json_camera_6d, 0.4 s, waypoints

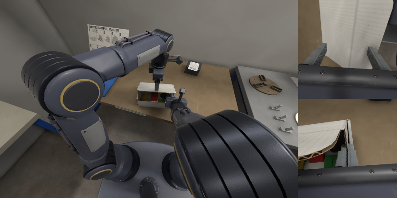R 155 -17 633, 8 -40 91, 99 11 -4, 2. L 46 -99 552, 1 46 89, -10 88 -46, 89. Base. Head 6 54. Camera 614, 0 -58 -81
{"right": {"position": [0.155, -0.017, 0.633], "rotation": [0.088, -0.911, -0.402, 0.993, 0.114, -0.042], "gripper": 0.002}, "left": {"position": [0.046, -0.099, 0.552], "rotation": [0.995, 0.080, -0.055, -0.097, 0.882, -0.460], "gripper": 0.089}, "base": [0.000, 0.000, 0.000], "head": [0.100, 0.951]}

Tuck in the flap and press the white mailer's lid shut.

{"right": {"position": [0.155, -0.013, 0.620], "rotation": [0.068, -0.913, -0.402, 0.994, 0.097, -0.051], "gripper": 0.018}, "left": {"position": [0.046, -0.099, 0.552], "rotation": [0.995, 0.080, -0.055, -0.096, 0.883, -0.460], "gripper": 0.089}, "base": [0.000, 0.000, 0.000], "head": [0.100, 0.951]}
